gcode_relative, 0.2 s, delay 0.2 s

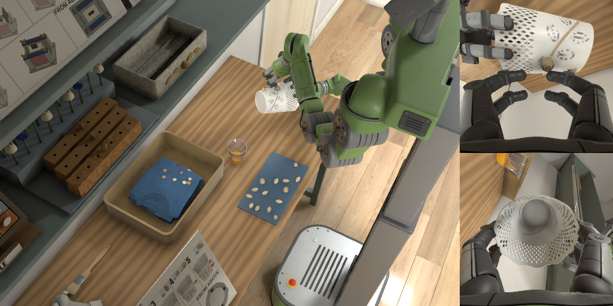R 437 -246 161, 57 81 14, -49 20 85, 112, tips 18 -65 147, 18 63 147, -18 64 147, -18 -62 147. L 481 -230 240, 27 -20 -94, 57 82 -1, 28, tips 18 22 130, 18 -22 130, -18 -22 130, -18 21 131. Base. Camera -22 1138 1606, 28 -55 -78, -87 -49 3

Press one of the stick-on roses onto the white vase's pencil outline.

T1 G91 G1 X0.0 Y0.0 Z0.0 A0.0 B0.0 C0.0 S97.0
T2 G91 G1 X0.9 Y3.9 Z-7.1 A0.0 B0.0 C0.0 S28.4
